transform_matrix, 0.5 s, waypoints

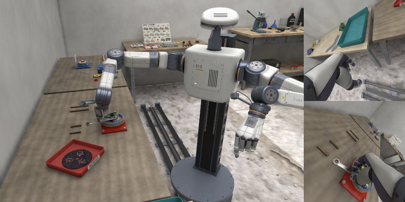R 490 -451 73, -6 -2 -100, -57 -82 5, 8, tips 15 36 124, 24 59 125, 7 59 126, -11 43 56, -22 42 51. L 499 270 163, 0 0 -100, -99 17 0, 32, tips 15 -14 124, 15 -79 126, 6 -43 74, -9 -40 66, -21 -39 60. Base. Camera 1263 345 705, -77 -47 -44, -52 86 -1
right matrix: 0.823 -0.566 -0.055 0.490 -0.567 -0.823 -0.017 -0.451 -0.036 0.045 -0.998 0.073; gripper: 0.008; thumb: 0.015 0.036 0.124; index: 0.024 0.059 0.125; middle: 0.007 0.059 0.126; ring: -0.011 0.043 0.056; little: -0.022 0.042 0.051
left matrix: -0.172 -0.985 -0.001 0.499 -0.985 0.172 -0.002 0.270 0.002 0.001 -1.000 0.163; gripper: 0.032; thumb: 0.015 -0.014 0.124; index: 0.015 -0.079 0.126; middle: 0.006 -0.043 0.074; ring: -0.009 -0.040 0.066; little: -0.021 -0.039 0.060
base: 0.000 0.000 0.000

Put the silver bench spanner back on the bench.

right matrix: 0.822 -0.567 -0.040 0.499 -0.568 -0.822 -0.025 -0.454 -0.019 0.043 -0.999 0.075; gripper: 0.000; thumb: 0.018 0.055 0.118; index: 0.023 0.052 0.123; middle: 0.006 0.050 0.122; ring: -0.010 0.043 0.056; little: -0.021 0.042 0.051
left thumb: 0.015 -0.014 0.125; ring: -0.010 -0.040 0.066
